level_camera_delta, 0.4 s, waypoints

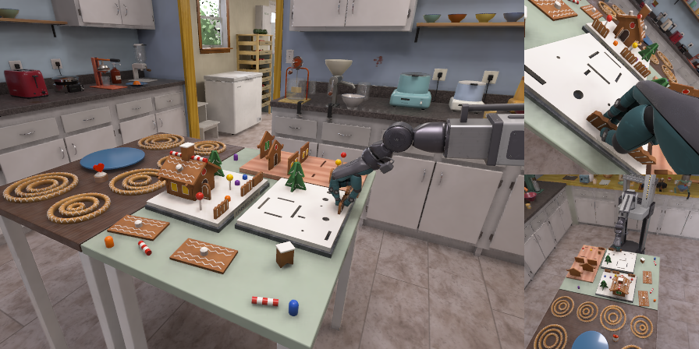R 235 415 741, 1 100 0, -92 0 39, 8, tips 15 36 122, 24 59 122, 7 58 123, -8 28 65, -17 31 57. Base. Camera 452, 1 41 91, 100 -1 0

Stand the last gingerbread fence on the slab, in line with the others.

R500500500500500500514t500493500i500507501m499508500r499503509l500501508
